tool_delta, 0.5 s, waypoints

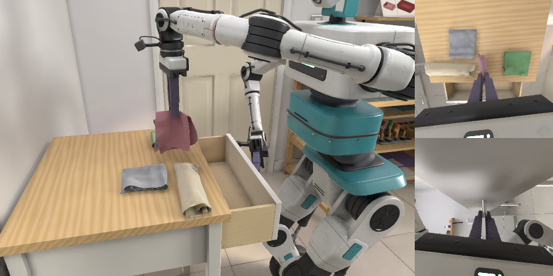R 179 565 950, -17 7 -98, 17 98 4, 10. L -99 304 862, 0 100 0, -35 0 94, 8. Base. Camera 1270, 0 41 91, 100 0 0

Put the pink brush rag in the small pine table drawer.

R449509480501492500497 L500500500500500500499
